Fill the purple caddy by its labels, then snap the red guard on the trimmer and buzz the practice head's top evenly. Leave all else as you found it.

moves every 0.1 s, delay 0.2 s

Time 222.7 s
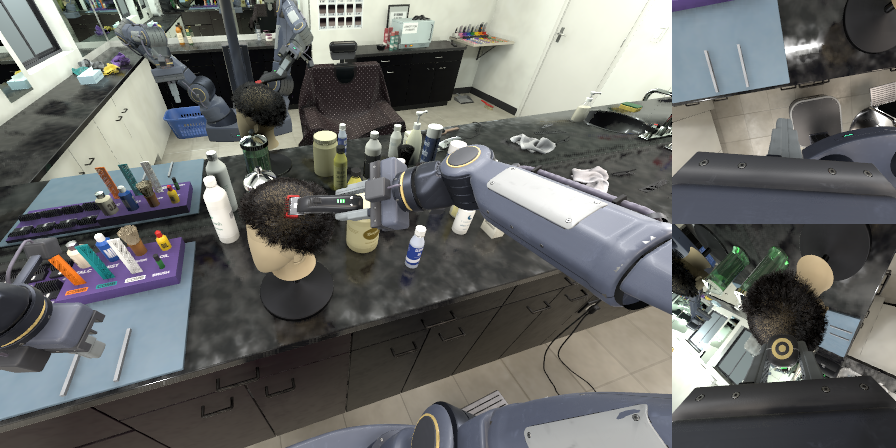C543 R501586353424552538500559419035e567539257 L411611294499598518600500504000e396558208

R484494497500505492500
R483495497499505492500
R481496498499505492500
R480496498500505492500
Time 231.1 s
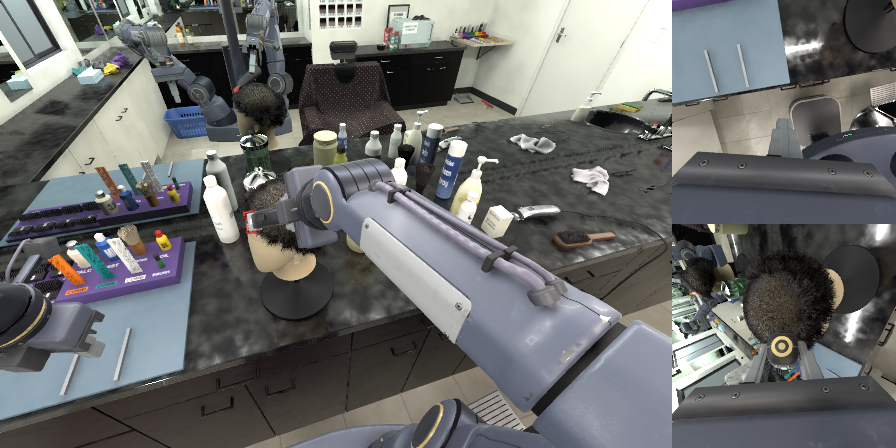C543 R480584345455564562521575437035e546539242 L411611294499598518600500504000e396558208

R510511475485497514500 L540493512498500502500e519478522
R521527477477495519500e545502515 L547490515498499502500e530473526
R530537482473494521500e536502517 L552488518498499503500e540471527
R533541484473494522500e526501520 L553487519498500503500
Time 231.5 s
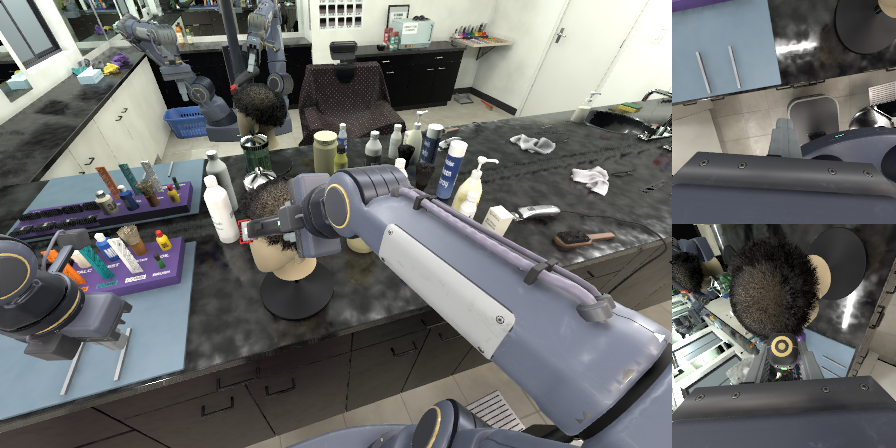C543 R481586338447566553514569429035e555539241 L421609298498599516600502505000e402552214

R534541486475495522500 L553486518497500503500
R534539488476495520500 L553487517497499503500
R531534490479496518500 L552488517497499503500
R528530491482497515500 L553488518497500502500
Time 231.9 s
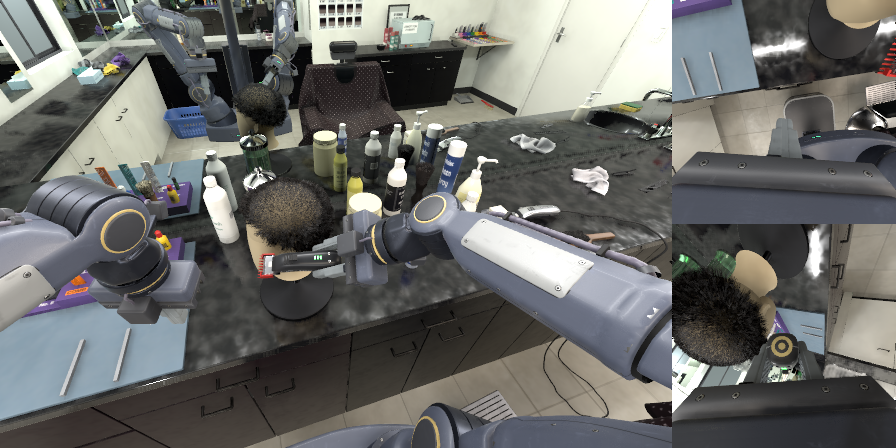C543 R494604330423560522504538408035e566540250 L443604306492599512600507505000e422540226

R523523492486497511500 L554489518497500503500
R516516493490498508500 L553491517498500503500e554501526
R509510494494499505500 L554495517497499503500
L551499517497499504500
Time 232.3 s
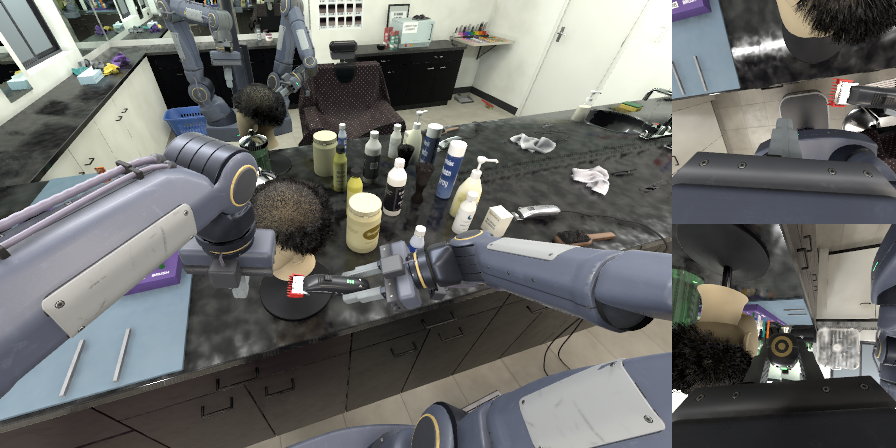C543 R506617327410544503503513401035e569540267 L466599314487599507599512506000e445536237

L544506514497499503500
L536513510497499502500
L523517507498500502500
L511518503499500502500
